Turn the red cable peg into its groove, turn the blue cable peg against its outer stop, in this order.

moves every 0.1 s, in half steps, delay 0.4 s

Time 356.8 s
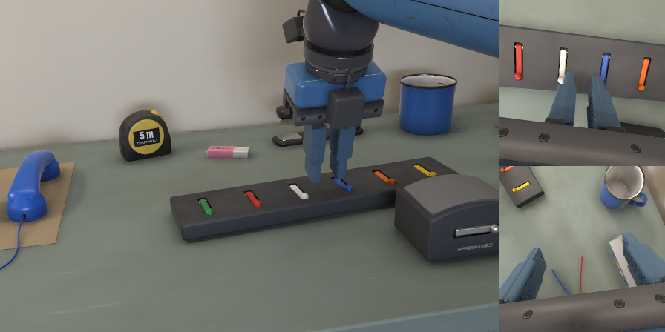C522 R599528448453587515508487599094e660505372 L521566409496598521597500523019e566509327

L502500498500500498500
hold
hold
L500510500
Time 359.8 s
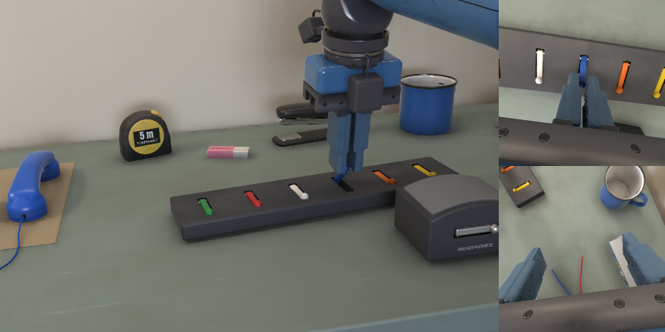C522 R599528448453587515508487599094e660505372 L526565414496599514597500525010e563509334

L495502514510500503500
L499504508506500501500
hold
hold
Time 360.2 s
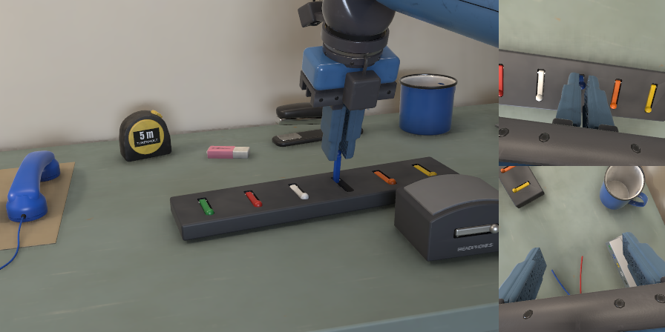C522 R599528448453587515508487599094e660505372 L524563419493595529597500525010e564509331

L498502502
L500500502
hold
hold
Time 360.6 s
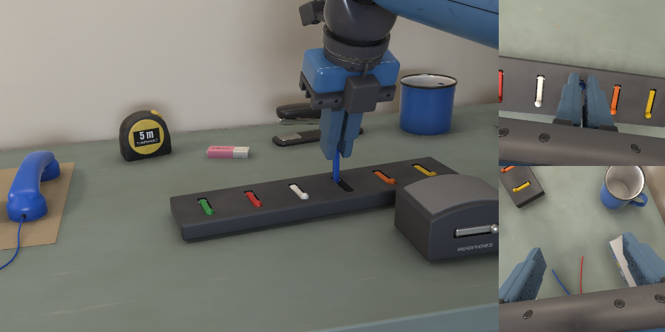C522 R599528448453587515508487599094e660505372 L524564420491594533597500525010e565509330

hold
L500500500
hold
hold
hold
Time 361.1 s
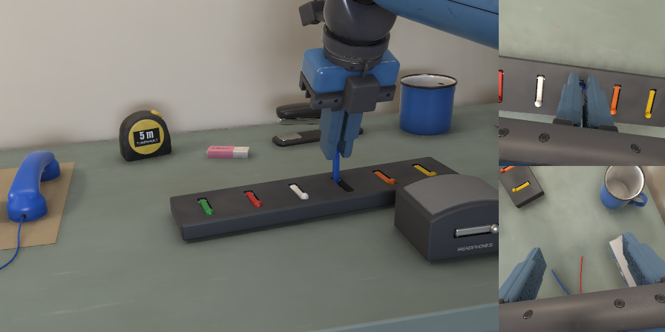C522 R599528448453587515508487599094e660505372 L524564420491594533597500525010e565509330

L500500500500500500520
hold
hold
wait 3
L500498500500500500521
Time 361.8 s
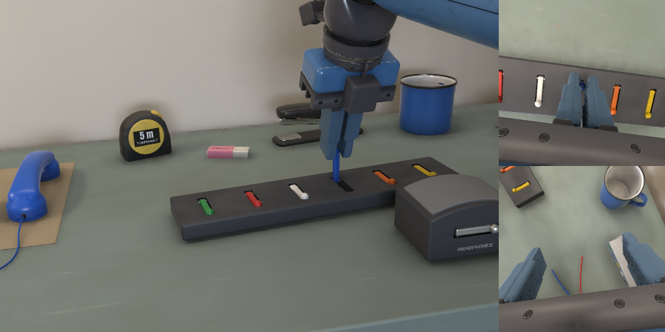C522 R599528448453587515508487599094e660505372 L524564420491594533597500525010e565509330

L500488500504500502500
L502470498512498503540
L505450489521498506537
L510436479525498508530
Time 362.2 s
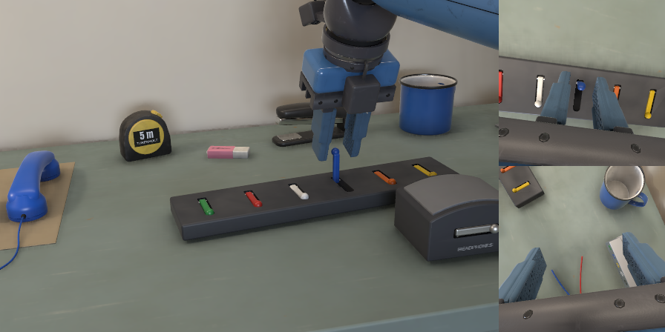C522 R599529448453587515508487599094e660505372 L524564420491594533597500525030e565509330

L515436468527498508500
L519444462527496506500
L519458462525496506500
L515474468523498506500
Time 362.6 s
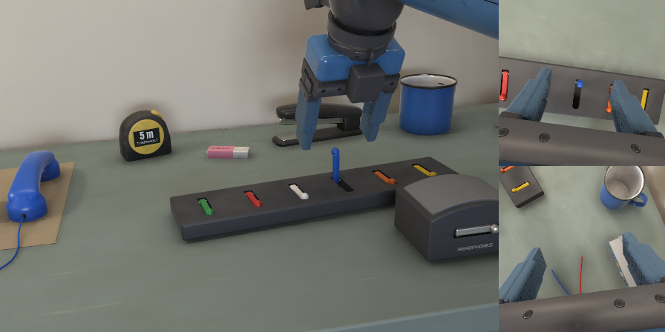C522 R599529448453587515508487599094e660505372 L524557419489591541597500526079e568509324

L510488479516498505500
L503496492
hold
L500500500
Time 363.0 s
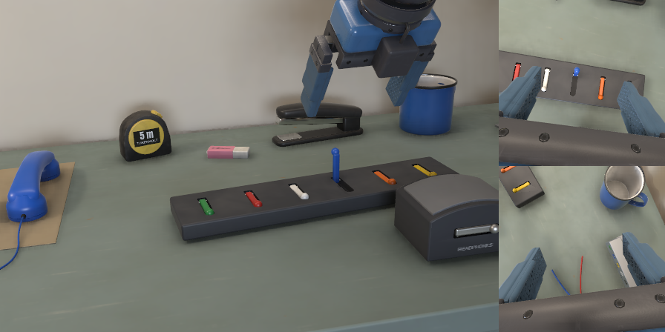C522 R599528448453587515508487599094e660505372 L528545412483580557596500528094e576507309

hold
hold
hold
hold
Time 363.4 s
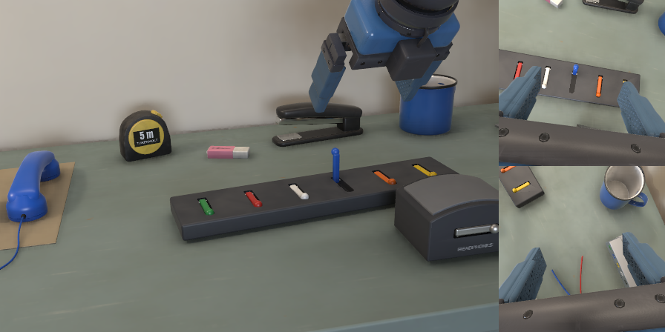C522 R599528448453587515508487599094e660505372 L529544409481575563596500529094e580505303

hold
hold
hold
hold
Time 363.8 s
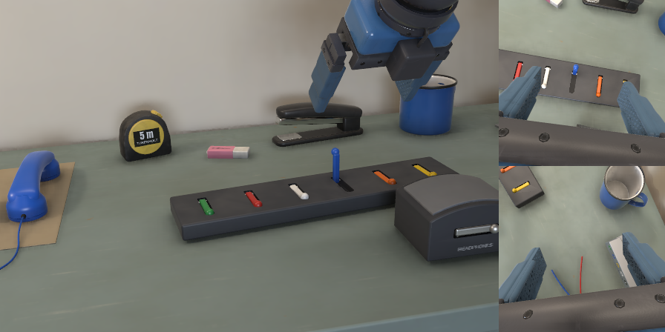C522 R599528448453587515508487599094e660505372 L529544409481576563596500529094e580505303

hold
hold
hold
hold
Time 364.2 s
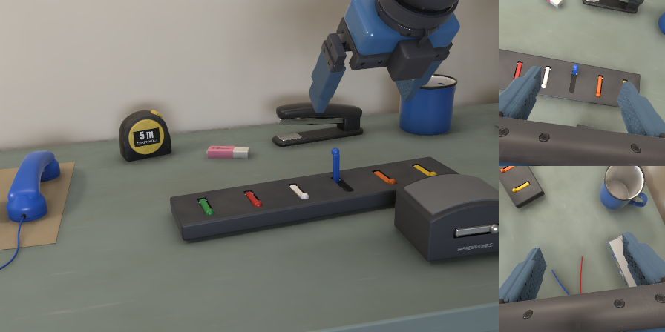C522 R599529448453587515508487599094e660505372 L529544409481576563596500529094e580505303

hold
hold
hold
hold
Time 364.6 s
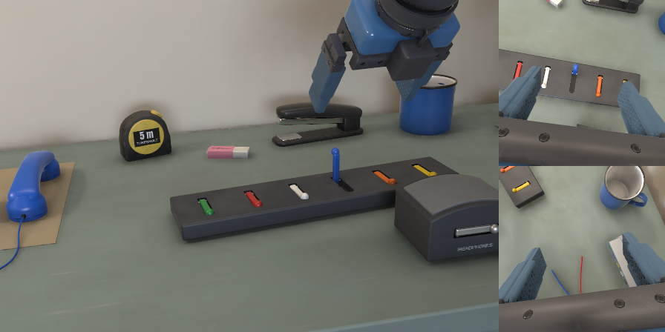C522 R599528448453587515508487599094e660505372 L529544409481576563596500529094e580505303

done
